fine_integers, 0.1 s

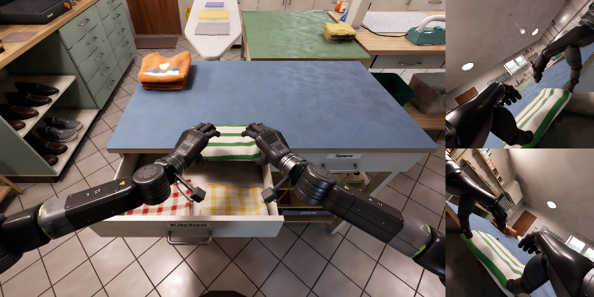R 521 -86 915, 60 35 -72, 62 36 69, 71, tips 15 4 124, 21 90 125, 4 90 125, -12 91 122, -27 92 108. L 522 36 914, 60 -35 -72, -62 37 -69, 71, tips 15 -4 124, 21 -90 125, 4 -90 125, -13 -91 122, -27 -92 108. Base. Head 0 46. Camera 90 0 1387, 67 0 -74, 0 -100 0
52096,-8609,91459,13024,22591,9113,7135,1465,383,12432,2107,9020,12539,374,9018,12513,-1249,9073,12209,-2741,9169,10812,52191,3650,91421,-12947,22654,-9070,7080,1478,-407,12424,2132,-8957,12513,390,-9018,12518,-1272,-9067,12185,-2731,-9161,10836,0,0,0,-10,7991

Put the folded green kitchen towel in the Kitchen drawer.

51980,-8512,88879,12850,22523,9329,7297,1465,235,12432,2103,9074,12536,378,9072,12513,-1245,9125,12207,-2766,9274,10771,52075,3599,88849,-12808,22570,-9389,7273,1481,-255,12423,2132,-9119,12513,396,-8987,12518,-1266,-9032,12182,-2752,-9175,10854,0,-17,-2,-11,7989
